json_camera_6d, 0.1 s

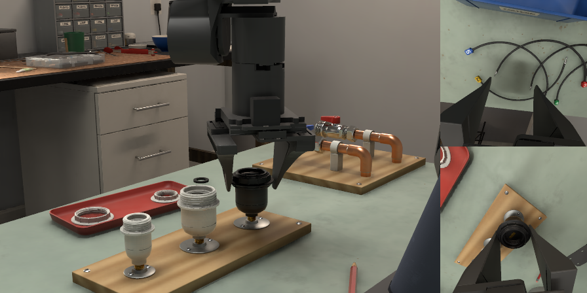R 37 40 770, 1 97 23, 99 -4 12, 53. L -374 77 447, 5 97 22, -71 19 -68, 75. Camera 288, -2 -97 -24
{"right": {"position": [0.037, 0.040, 0.770], "rotation": [-0.126, -0.227, 0.966, 0.992, -0.041, 0.120], "gripper": 0.053}, "left": {"position": [-0.374, 0.077, 0.447], "rotation": [0.705, 0.121, -0.699, -0.708, 0.192, -0.680], "gripper": 0.075}}

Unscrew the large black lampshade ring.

{"right": {"position": [0.037, 0.040, 0.770], "rotation": [-0.085, -0.230, 0.969, 0.996, -0.031, 0.081], "gripper": 0.070}, "left": {"position": [-0.374, 0.077, 0.447], "rotation": [0.705, 0.121, -0.699, -0.708, 0.192, -0.680], "gripper": 0.075}}
